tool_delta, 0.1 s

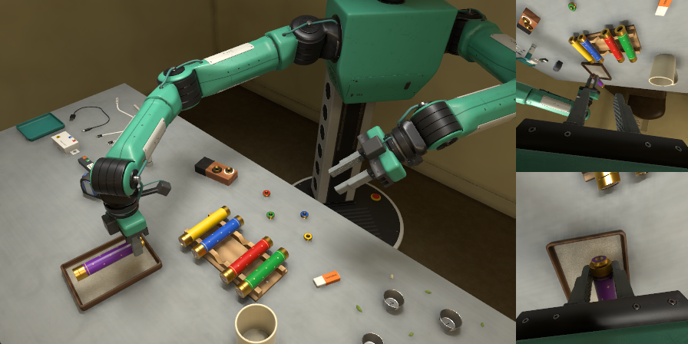R -277 722 582, -1 100 0, 61 1 -79, 29. L 171 540 608, -78 62 -4, 16 15 -98, 36. Camera 793, 1 65 76, 100 -1 0

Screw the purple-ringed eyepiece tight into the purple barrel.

R500502510500500500471
